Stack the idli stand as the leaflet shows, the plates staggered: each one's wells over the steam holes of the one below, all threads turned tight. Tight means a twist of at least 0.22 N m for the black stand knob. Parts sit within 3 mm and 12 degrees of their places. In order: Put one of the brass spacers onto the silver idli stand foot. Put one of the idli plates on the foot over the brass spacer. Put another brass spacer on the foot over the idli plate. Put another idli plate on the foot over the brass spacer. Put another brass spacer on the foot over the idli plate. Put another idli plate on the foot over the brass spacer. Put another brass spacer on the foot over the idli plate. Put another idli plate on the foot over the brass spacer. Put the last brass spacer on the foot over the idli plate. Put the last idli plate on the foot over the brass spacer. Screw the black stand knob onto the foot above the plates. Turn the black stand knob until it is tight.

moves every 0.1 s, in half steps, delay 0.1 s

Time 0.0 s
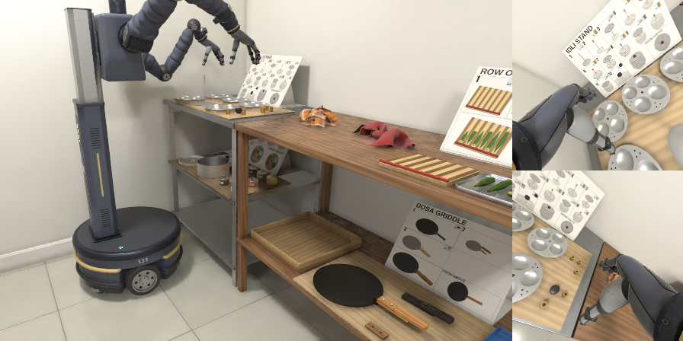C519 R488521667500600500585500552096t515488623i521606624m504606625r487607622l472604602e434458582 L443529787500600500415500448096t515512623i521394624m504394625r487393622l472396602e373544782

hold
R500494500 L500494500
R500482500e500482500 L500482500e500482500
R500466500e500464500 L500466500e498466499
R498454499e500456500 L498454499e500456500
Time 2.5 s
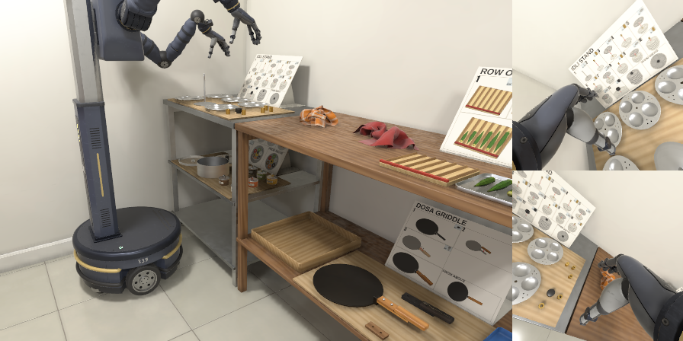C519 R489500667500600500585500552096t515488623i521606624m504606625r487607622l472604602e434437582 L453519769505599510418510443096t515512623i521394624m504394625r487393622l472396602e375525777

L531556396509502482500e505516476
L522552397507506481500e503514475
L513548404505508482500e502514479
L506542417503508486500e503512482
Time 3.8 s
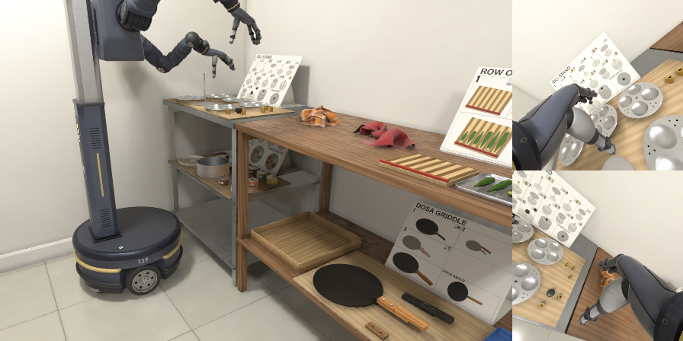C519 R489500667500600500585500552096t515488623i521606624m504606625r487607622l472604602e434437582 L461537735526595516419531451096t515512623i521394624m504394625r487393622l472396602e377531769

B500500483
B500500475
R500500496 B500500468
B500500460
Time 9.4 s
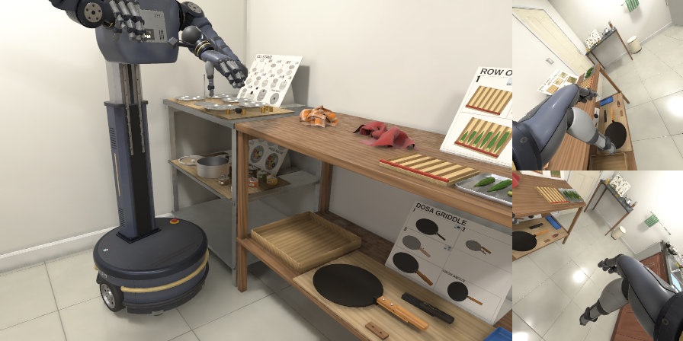C519 R420500496500600500576500435096t515488623i521606624m504606625r487607622l472604602e322437522 L476537543523595480428531562096t515512623i521394624m504394625r487393622l472396602e483531634

B511500500
B510500500
B510500500
B511500500
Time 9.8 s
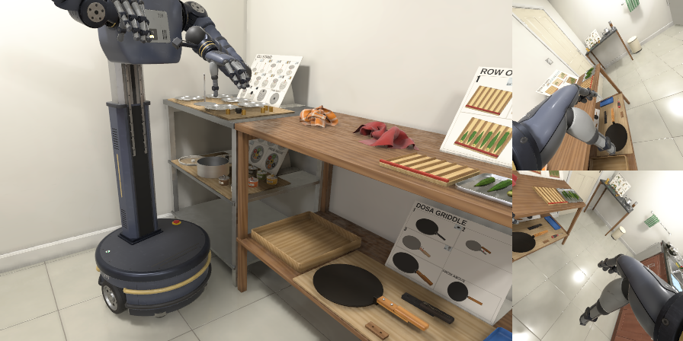C519 R424500493500600500576500435096t515488623i521606624m504606625r487607622l472604602e325437519 L480537540523595480428531562096t515512623i521394624m504394625r487393622l472396602e486531631

B511500500
B510500500
B510500500
B509500500
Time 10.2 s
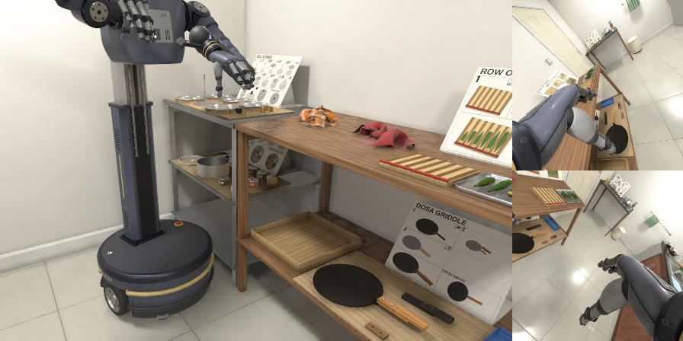C519 R427500490500600500576500435096t515488623i521606624m504606625r487607622l472604602e329437516 L484537537523595480428531562096t515512623i521394624m504394625r487393622l472396602e490531628

B509500499
B509500499
B508500500
B507500500
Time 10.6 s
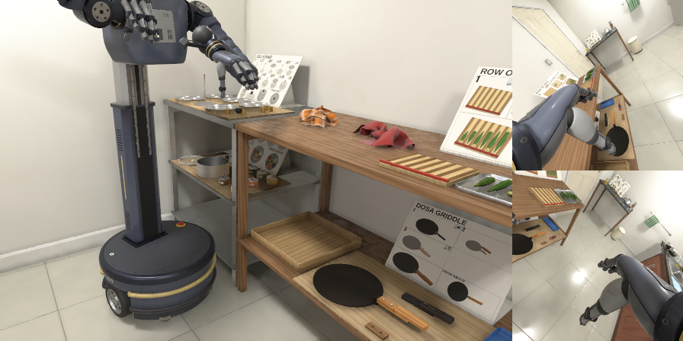C519 R430500487500600500576500435096t515488623i521606624m504606625r487607622l472604602e332437513 L486537534523595480428531562096t515512623i521394624m504394625r487393622l472396602e493531625

B507500500
B506500500
B505500500
B504500500
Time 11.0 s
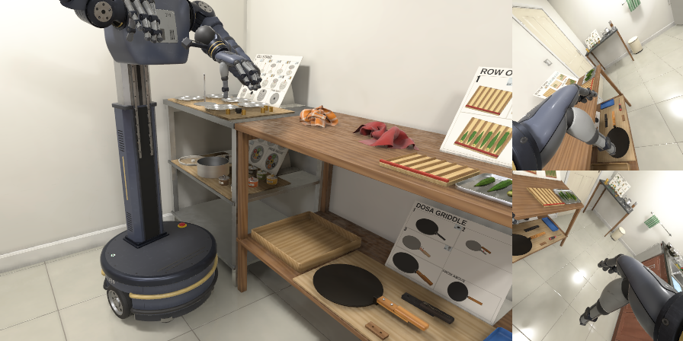C519 R432500485500600500576500435096t515488623i521606624m504606625r487607622l472604602e334437511 L489537532523595480428531562096t515512623i521394624m504394625r487393622l472396602e495531623

B503500500
B502500500
B502500500
hold
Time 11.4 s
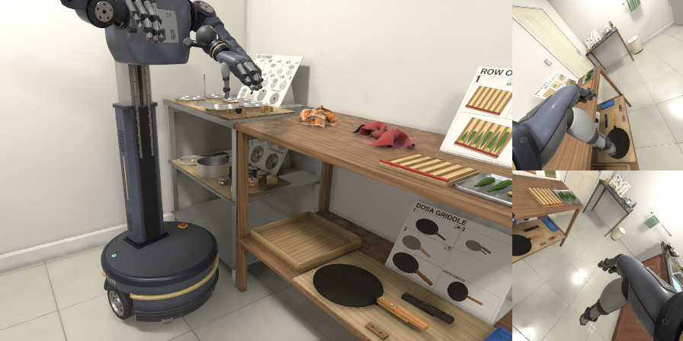C519 R433500484500600500576500435096t515488623i521606624m504606625r487607622l472604602e335437510 L489537531523595480428531562096t515512623i521394624m504394625r487393622l472396602e496531622

hold
hold
hold
hold
hold
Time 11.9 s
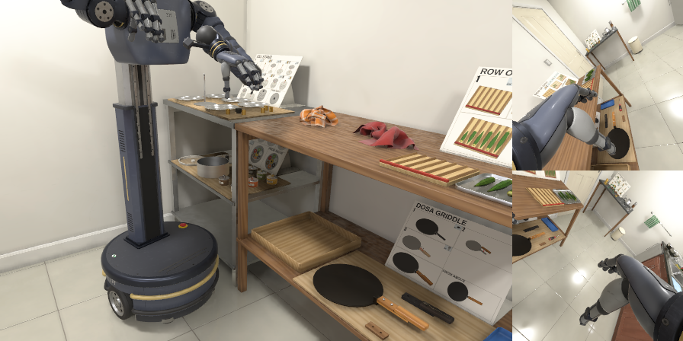C519 R433500484500600500576500435096t515488623i521606624m504606625r487607622l472604602e336437510 L490537531523595480428531562096t515512623i521394624m504394625r487393622l472396602e496531622

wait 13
B500500501
B500500505
B500500510
B500500516
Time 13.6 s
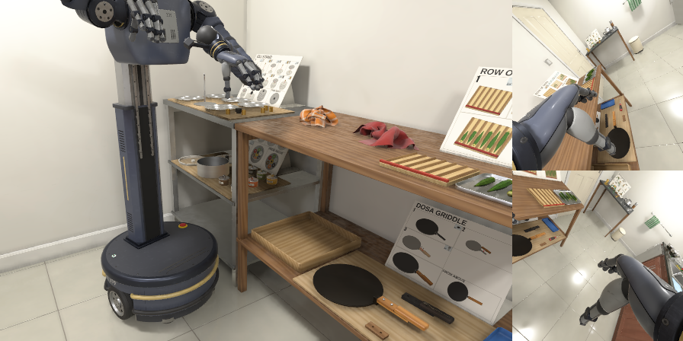C519 R434500485500600500576500435096t515488623i521606624m504606625r487607622l472604602e336437510 L490537532523595480428531562096t515512623i521394624m504394625r487393622l472396602e496531622

B500500522
B500500528
R502500501 L501500503 B500500532
B500500537
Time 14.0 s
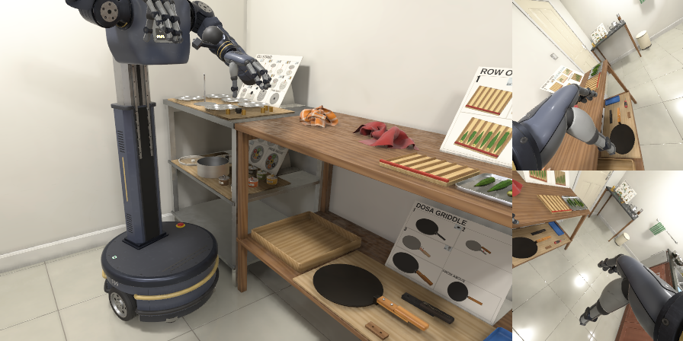C519 R445500488500600500581500441096t515488623i521606624m504606625r487607622l472604602e344437506 L497537539525595482423531556096t515512623i521394624m504394625r487393622l472396602e496531629

B500500542
R501498503 L502500501 B500500548
B500500552
R501500503 B500500556
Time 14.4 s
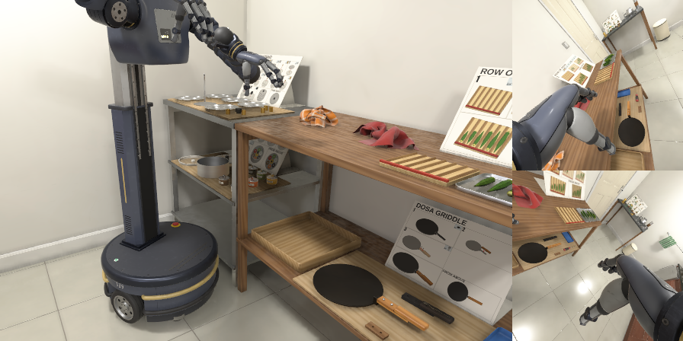C519 R463500496500600500588500452096t515488623i521606624m504606625r487607622l472604602e360437501 L508537554527595485416531545096t515512623i521394624m504394625r487393622l472396602e495531642

B500500560
R502500501 B500500564
L499500502 B500500567
B500500571
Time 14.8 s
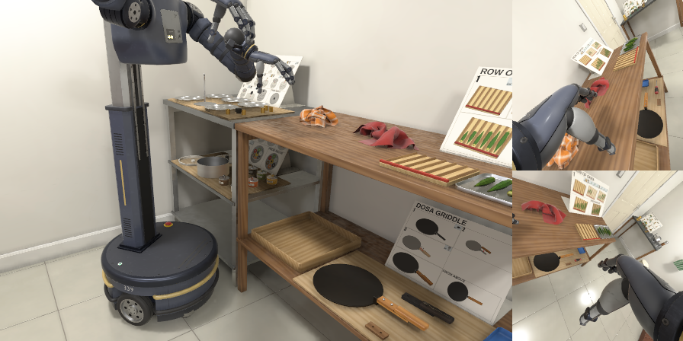C519 R487500512500600500595500470096t515488623i521606624m504606625r487607622l472604602e384437497 L520537577529595491409531529096t515512623i521394624m504394625r487393622l472396602e491531661

B500500574
B500500576
L499498502 B500500578
B500500580
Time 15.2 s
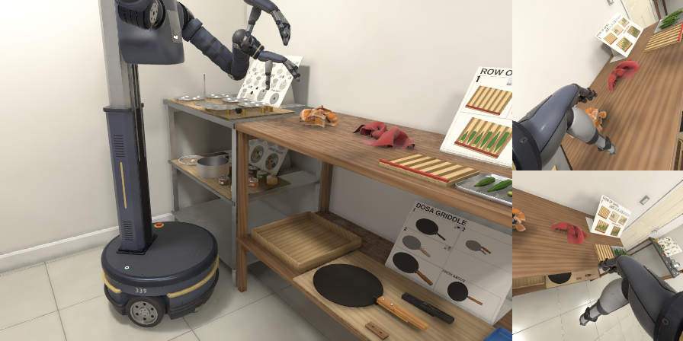C519 R511500536500600500600500493096t515488623i521606624m504606625r487607622l472604602e414437498 L528537607531595498405531507096t515512623i521394624m504394625r487393622l472396602e481531682

B500500582
L499500502 B500500583
B500500584
B500500585
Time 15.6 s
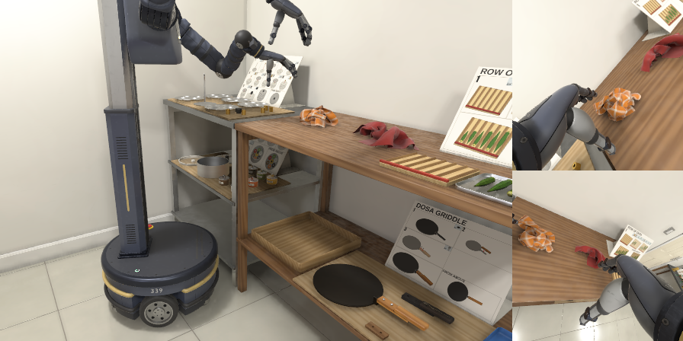C519 R530500568500600500598500518096t515488623i521606624m504606625r487607622l472604602e445437507 L529537642530595505406531483096t515512623i521394624m504394625r487393622l472396602e464531702

B500500585
B500500584
B500500583
B500500582
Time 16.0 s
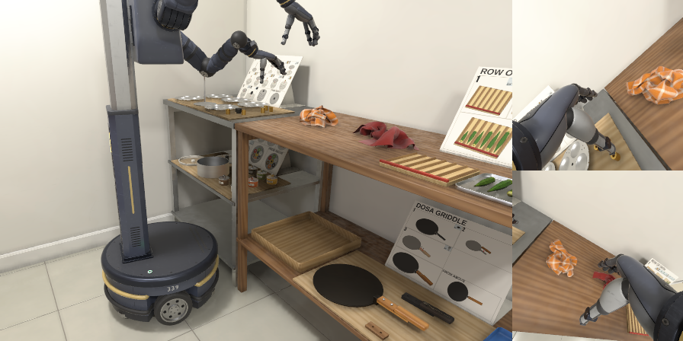C519 R541500606500600500590500543096t515488623i521606624m504606625r487607622l472604602e475437524 L520537676528595513414531459096t515512623i521394624m504394625r487393622l472396602e443531717

B500500581
B500500579
B500500576
B500500574
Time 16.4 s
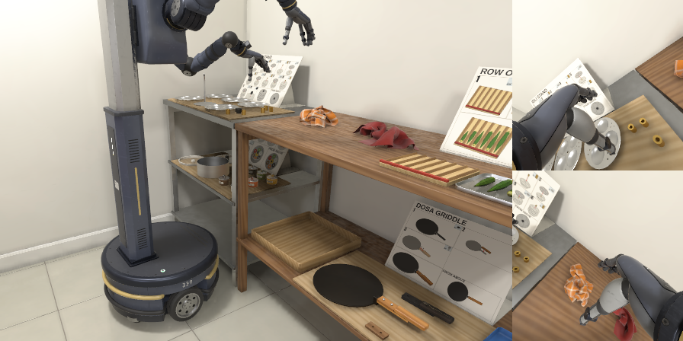C519 R541500642500600500577500564096t515488623i521606624m504606625r487607622l472604602e498437547 L504537705524595519426531440096t515512623i521394624m504394625r487393622l472396602e419531726

B500500571
B500500568
B500500564
B500500560
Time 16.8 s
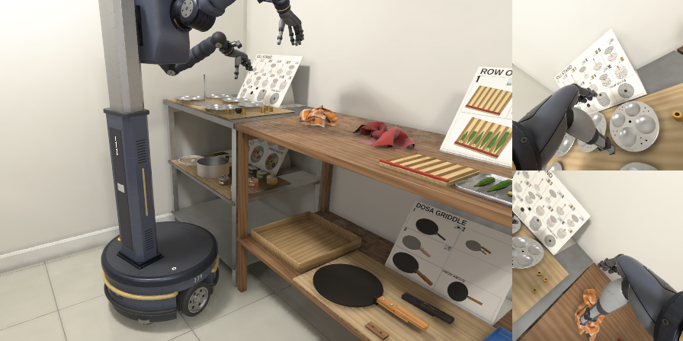C519 R535500674500600500562500579096t515488623i521606624m504606625r487607622l472604602e513437572 L485537727519595524441531425096t515512623i521394624m504394625r487393622l472396602e396531729

B500500556
L501500498 B500500552
B500500547
B500500542
